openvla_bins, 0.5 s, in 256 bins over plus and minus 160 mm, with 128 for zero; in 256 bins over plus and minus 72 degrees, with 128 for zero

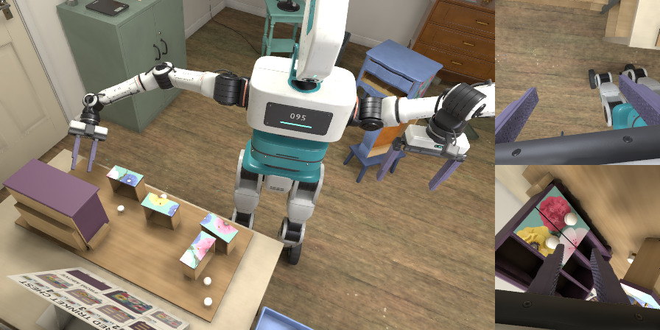R -619 10 1213, -8 98 -19, 82 18 54, 42. L 420 39 861, -8 65 75, -98 -18 5, 128. Base. Camera 1106, 8 -65 -75

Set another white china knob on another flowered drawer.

186 136 96 184 48 114 84 128 128 128 128 128 128 255 128 128 128
